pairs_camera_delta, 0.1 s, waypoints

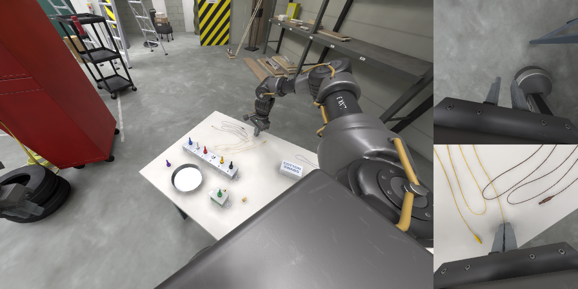R 232 -62 848, 1 67 74, -41 -67 61, 1. L -555 203 433, 0 67 74, 97 -18 16, 22. Base. Head -32 48. Camera 600, 0 -67 -74

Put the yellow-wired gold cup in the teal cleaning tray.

R: position x=+1 y=-15 z=-17 rotation rx=+0.0 ry=+0.1 rz=+0.0 grip=-1 | L: position x=+0 y=-1 z=+0 rotation rx=+0.1 ry=+0.1 rz=+0.3 | base forward=+1 left=+0 turn_left=+0.0 | head pan=+0.3 tilt=+0.0
